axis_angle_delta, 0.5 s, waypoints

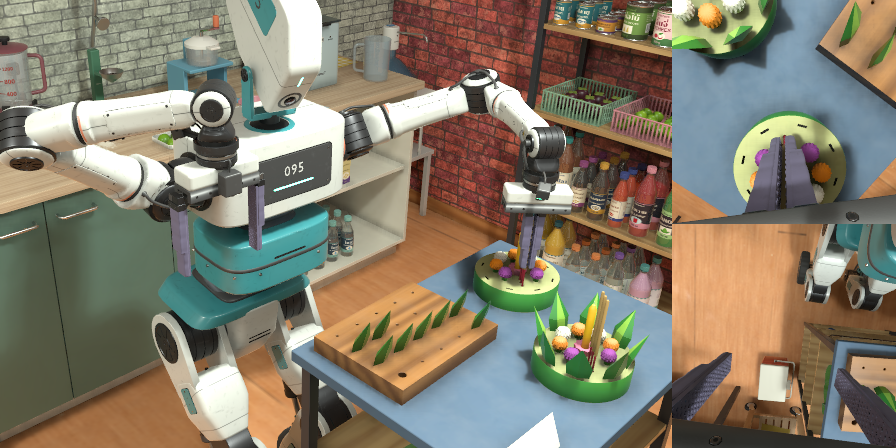R 303 -277 1107, 0 0 -100, 0 100 0, 128. L 482 348 949, 1 -1 -100, -67 -74 0, 5. Base. Camera 1262 -897 1752, -66 60 -46, 66 75 3

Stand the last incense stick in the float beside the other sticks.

right position: 0.0 0.0 0.0
left position: 0.0 0.0 -0.7; rotation: -0.98 -0.16 -0.09 0.2; gripper: 0.0
base: 0.0 0.0 0.0
